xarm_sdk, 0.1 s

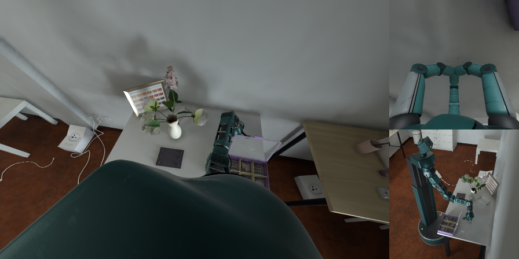R 568 110 36, 0 0 -100, -77 64 0, 0, tips 0 -7 138, 7 4 137, -6 4 137. Base. Head 38 58. Camera 84 42 809, 42 33 -85, 62 -79 0
arm.set_servo_cartesian([568.1, 109.9, 36.1, -179.9, -0.1, -129.9])
arm.set_gripper_position(0)
arm.move_thumb(0.0, -7.4, 137.5)
arm.move_index(6.8, 3.9, 137.4)
arm.move_middle(-6.4, 3.7, 137.0)
base.move(0.0, 0.0, 0.0)
head.move(38.1, 58.0)

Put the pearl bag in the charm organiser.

arm.set_servo_cartesian([565.8, 108.1, 31.5, -179.9, -0.1, -129.9])
arm.set_gripper_position(2)
arm.move_thumb(0.0, -10.4, 136.0)
arm.move_index(8.3, 4.9, 135.9)
arm.move_middle(-8.4, 5.2, 135.5)
base.move(-0.2, 0.0, 0.0)
